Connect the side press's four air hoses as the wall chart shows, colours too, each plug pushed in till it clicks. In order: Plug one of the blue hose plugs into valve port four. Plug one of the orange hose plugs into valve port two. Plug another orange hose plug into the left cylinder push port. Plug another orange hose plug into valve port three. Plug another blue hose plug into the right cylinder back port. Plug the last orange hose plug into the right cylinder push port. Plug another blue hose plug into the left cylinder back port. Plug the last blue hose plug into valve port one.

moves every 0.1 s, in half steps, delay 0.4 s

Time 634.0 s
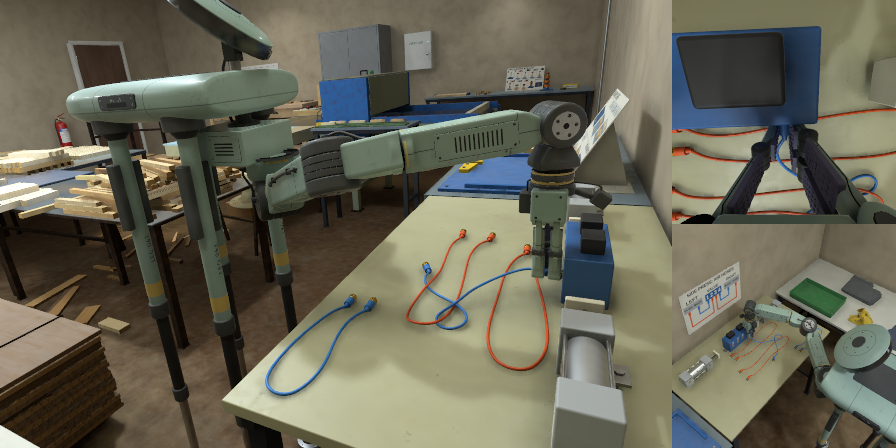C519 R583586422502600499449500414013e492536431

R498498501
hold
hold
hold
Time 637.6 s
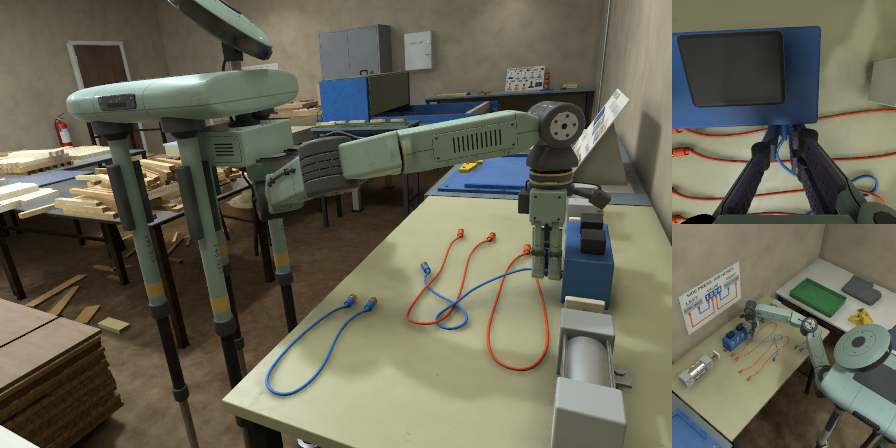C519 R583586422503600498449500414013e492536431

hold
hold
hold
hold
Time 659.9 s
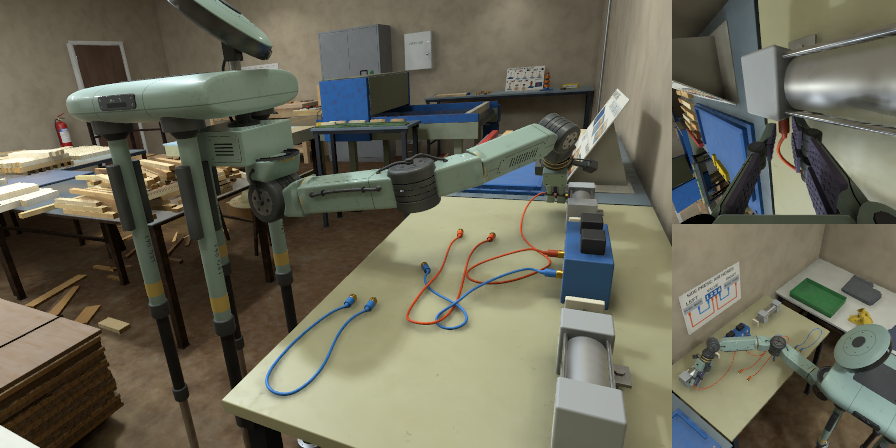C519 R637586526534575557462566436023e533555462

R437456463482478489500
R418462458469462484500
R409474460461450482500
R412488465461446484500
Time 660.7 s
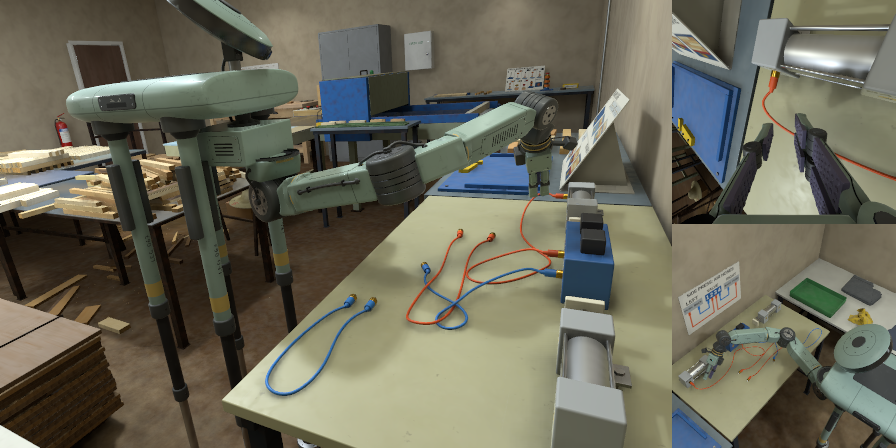C519 R618577516529583547492551414027e522546450

R419502469464434495500
R419502469468434498500
R417504468469436500500
R414510465470434503500
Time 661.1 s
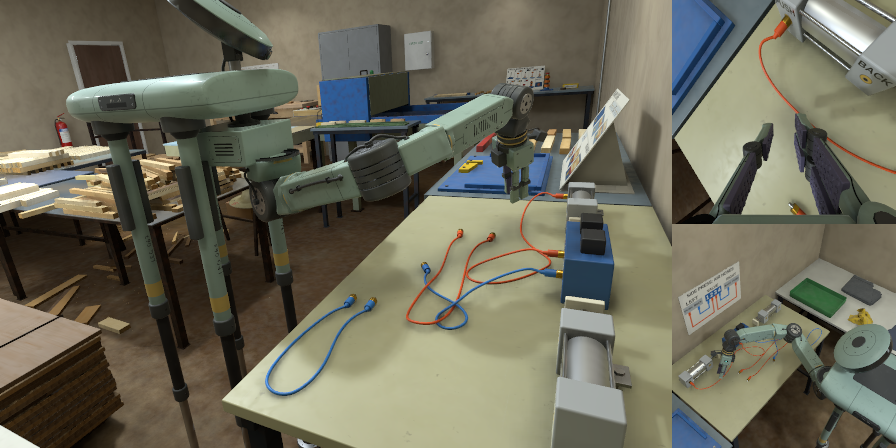C519 R600577509520592533534525410027e514542444

R412526465474434506500
R415538468477440509500
R432542474481454508500
R455538484488472505500
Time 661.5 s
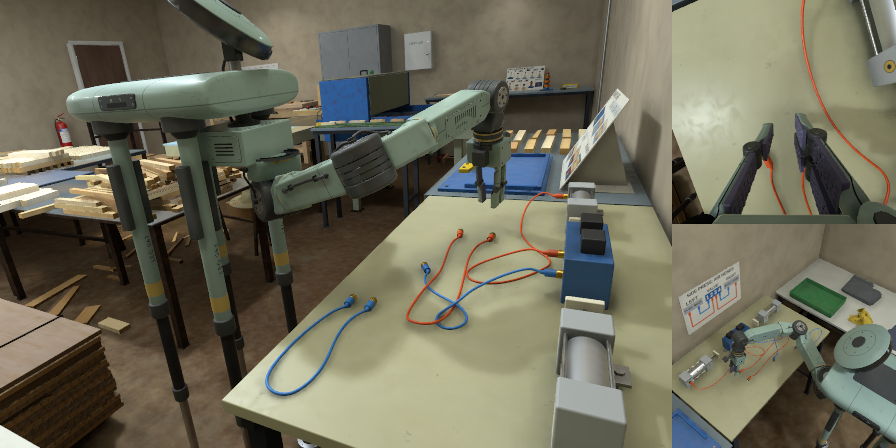C519 R583578502510598517573504432027e507538439

R475524492495486505500
R491508496
hold
hold
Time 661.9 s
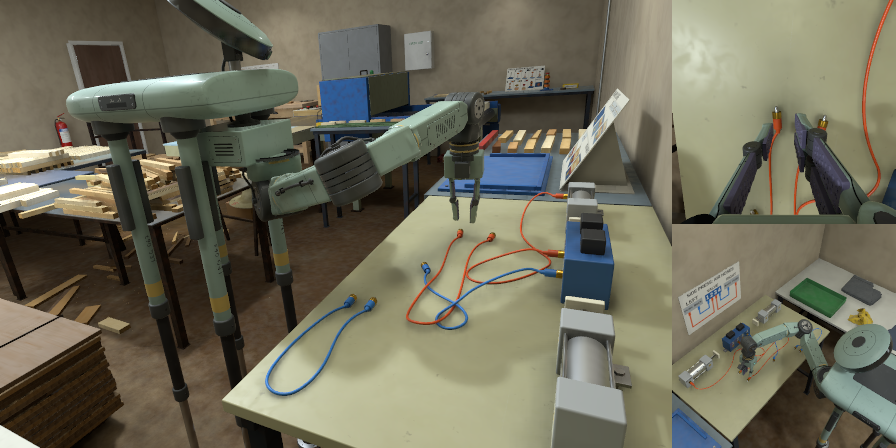C519 R567585496503600504593499464027e500540434

R502520501
R502536501
R500538500
R500528500
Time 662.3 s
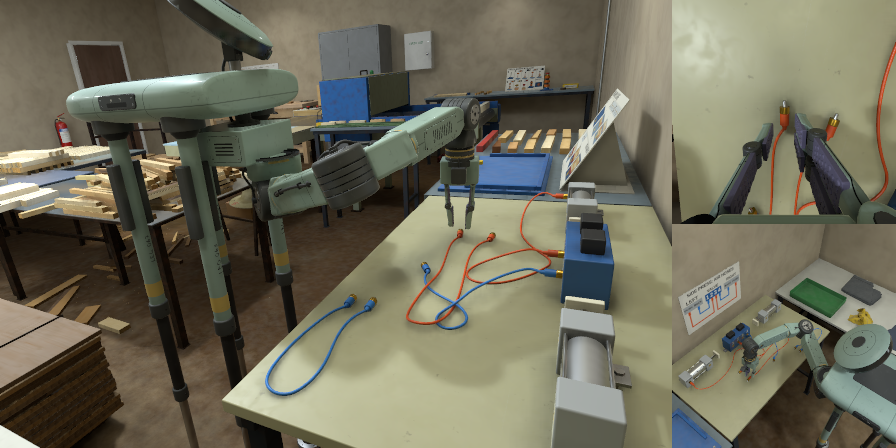C519 R565587495501600503595500468027e499541433

R500516500
hold
hold
hold
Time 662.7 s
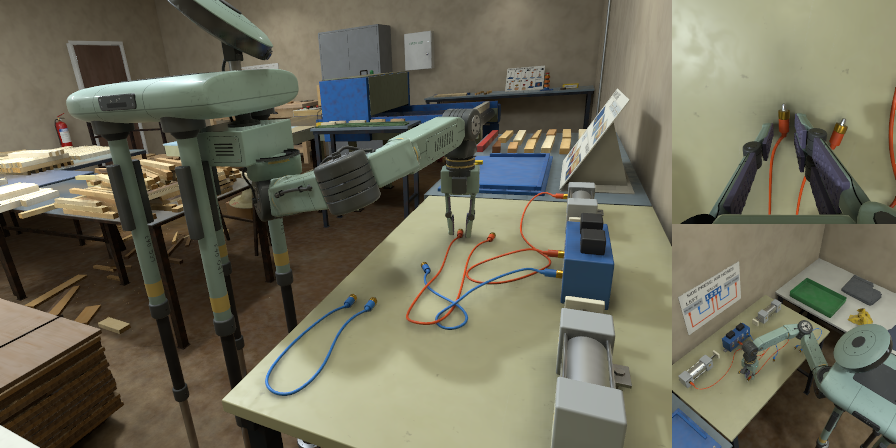C519 R565594495501600503595500468027e499543432

R500500500500500500473
hold
hold
hold
hold
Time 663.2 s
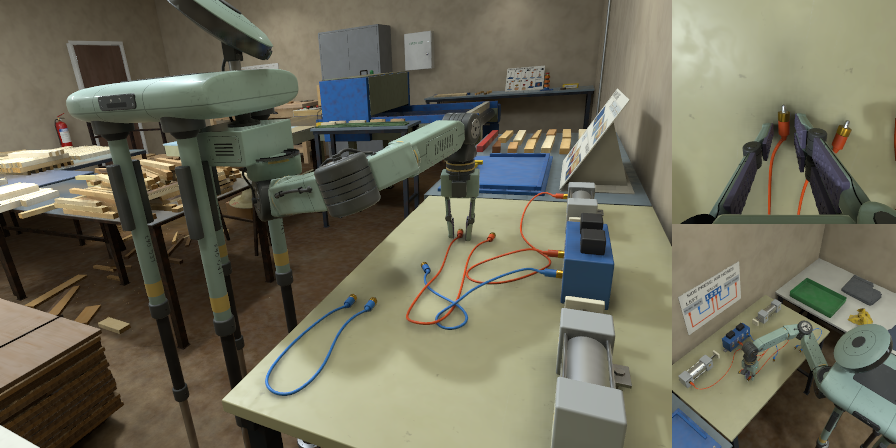C519 R565595495501600503595500468027e499544432

hold
hold
hold
hold
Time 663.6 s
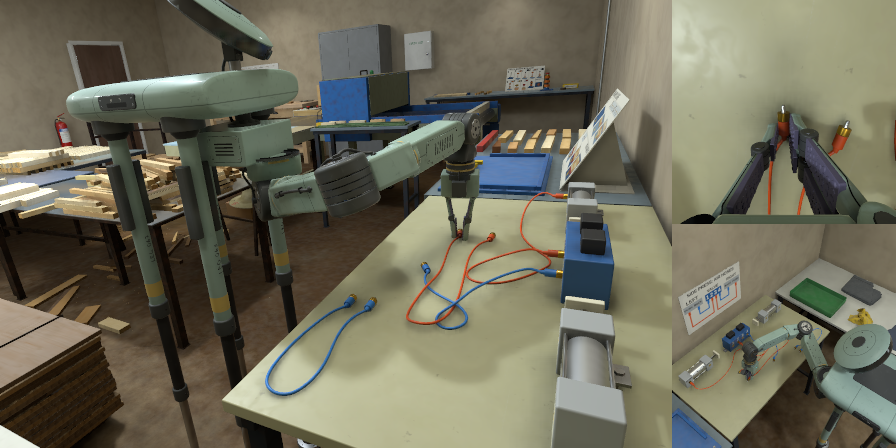C519 R565595495501600503595500468013e499544432

hold
R501474490500508500500
R502448476500518500500
R504434460500536500500
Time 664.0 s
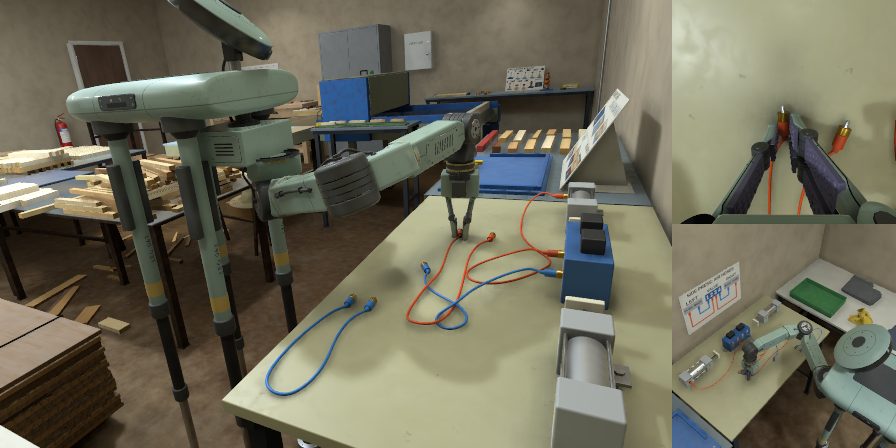C519 R565595495501600503595500468013e499544432

R508436446499552502500
R509450432499562502500
R511468426499564502500
R510484422498566501500
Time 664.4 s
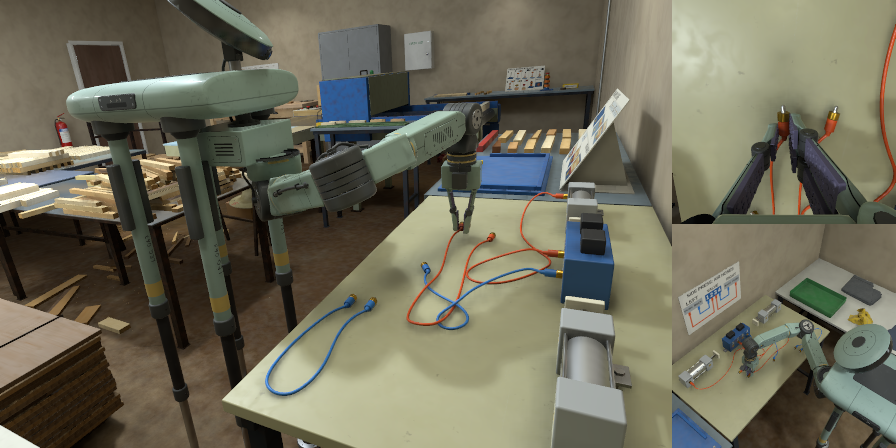C519 R565588492501600503591500459013e497541432

R509494424498566501500
R511498426498566499500
R511498424498566499500
R512498422498566499500
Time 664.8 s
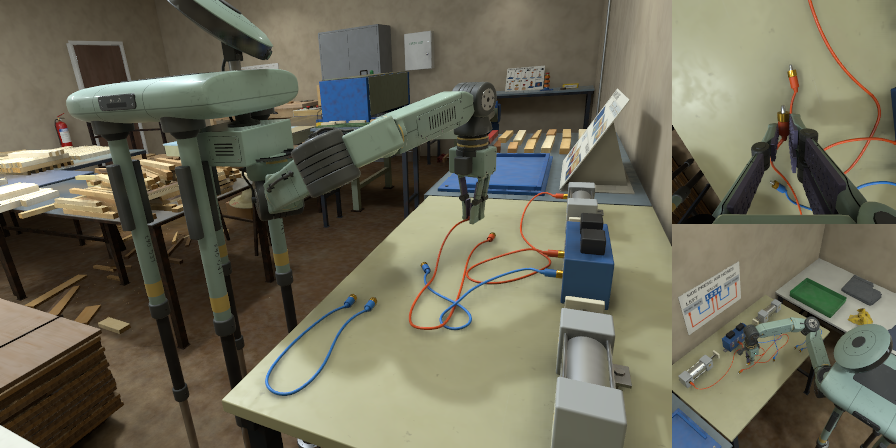C519 R568578477501600503564501423012e491534431

R512500422498566499500
R516504423498566499500
R523510421498564499500
R534522424500560500500
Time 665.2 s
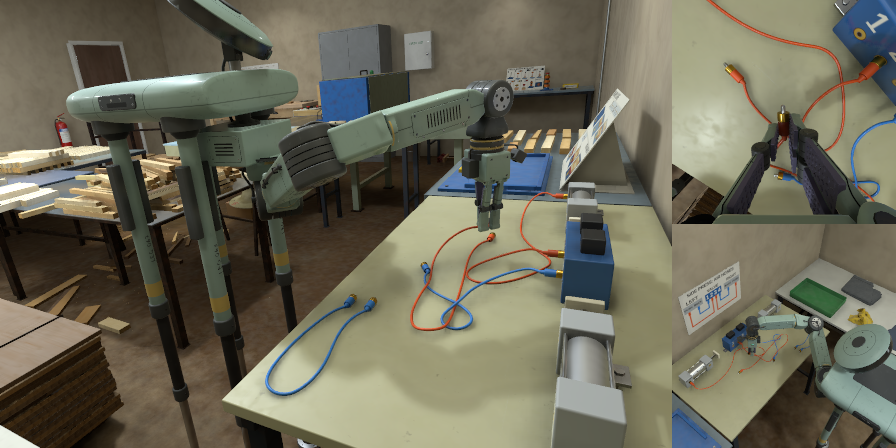C519 R570578461501600501520501402012e485531431

R543532431498556499500
R545536448498538499500
R537530468499516498500
R522518487499504498500
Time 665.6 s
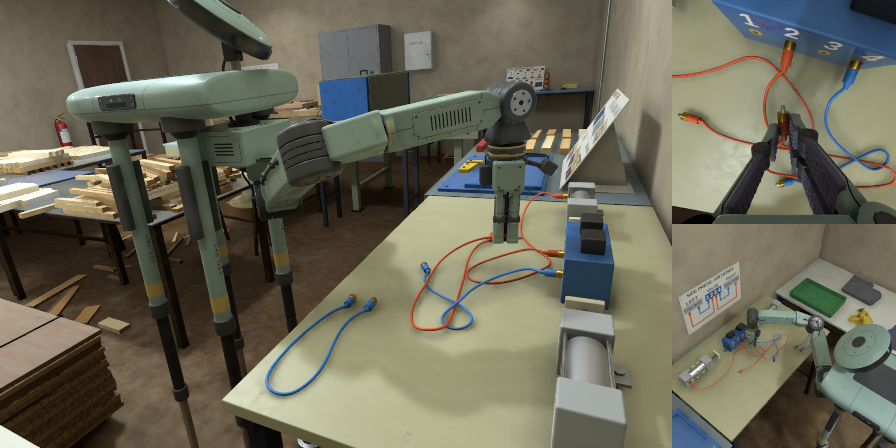C519 R574579444501600500472500404012e484530431

hold
hold
hold
hold
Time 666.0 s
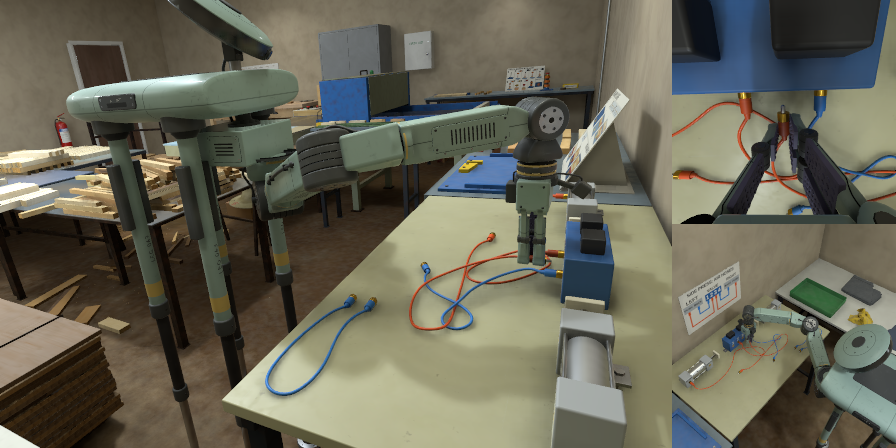C519 R582586435501600499450500413012e491533432

R505500497
R509500496
R509500496
R510500494
R510500494
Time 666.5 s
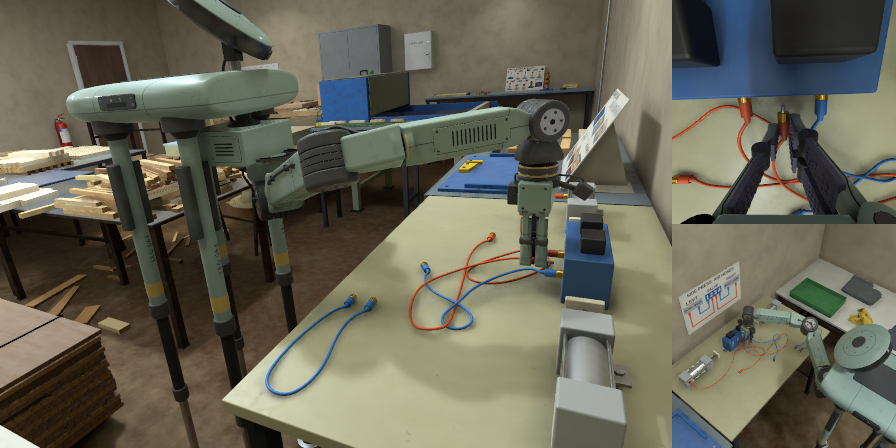C519 R583586435502600499450500413012e492534432

R510500494
R510500494
R512500495
R512498495
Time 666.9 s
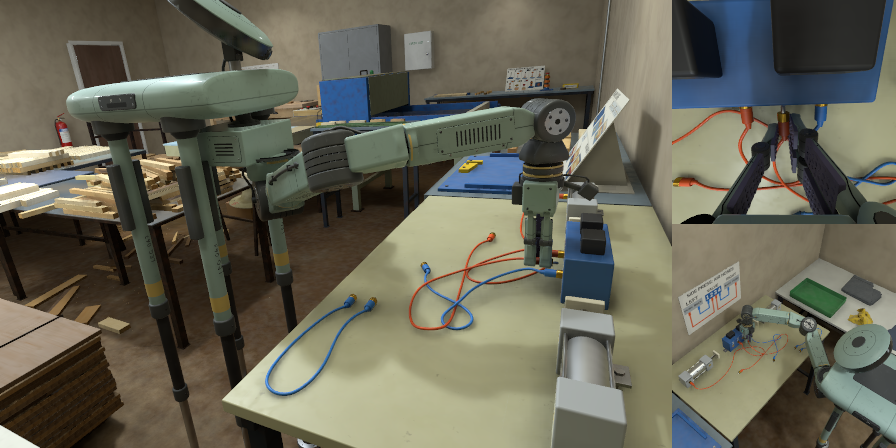C519 R585586434502600499450500413012e494534433

R514500493
R517500492
R517500492
R521500491
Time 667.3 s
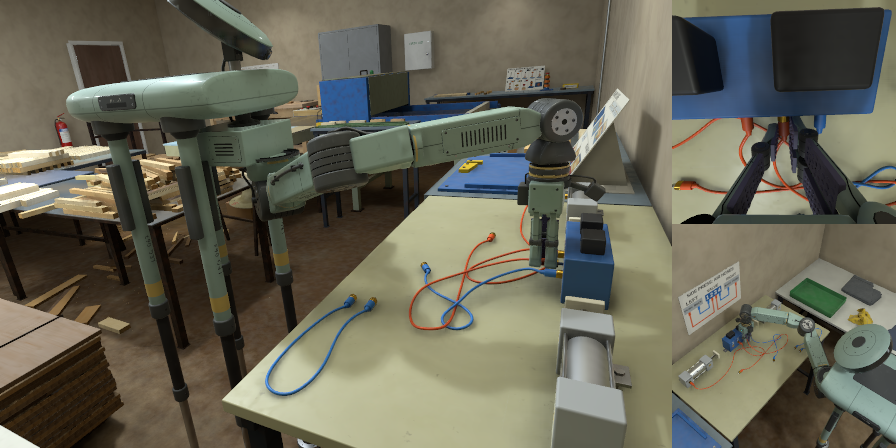C519 R586586432501600499450500413012e496535434

hold
R509500496
R504500499
R500498500
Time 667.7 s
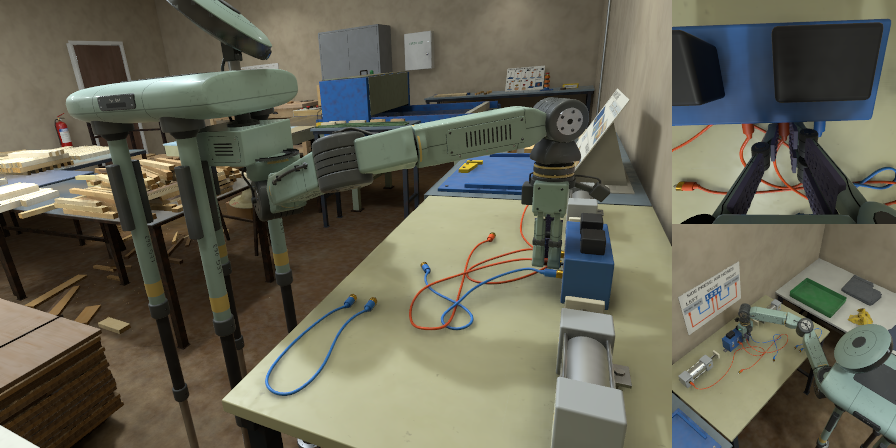C519 R588586432500600500450500413012e498536435

R498498501
hold
hold
R498498501500500500515
